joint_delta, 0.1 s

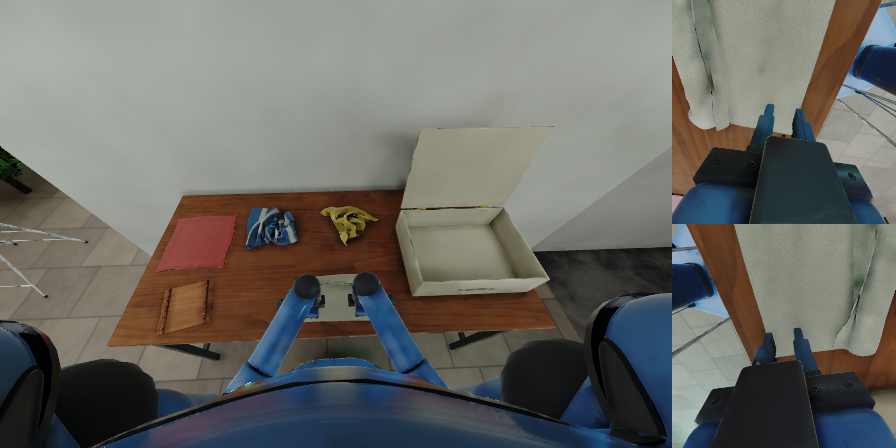R joints -25 -12 110 0 -98 -65, 337 -98 43, 0 0 -100, 100 0 0, 28. L joints -30 -9 108 0 -98 -60, 338 69 43, 0 0 -100, -100 0 0, 28. Torso joints 756. Base. Camera 103 -3 874, 60 -2 -80, -4 -100 0

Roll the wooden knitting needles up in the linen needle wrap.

R493484486501528507500 L491484486501528509500 B500500500
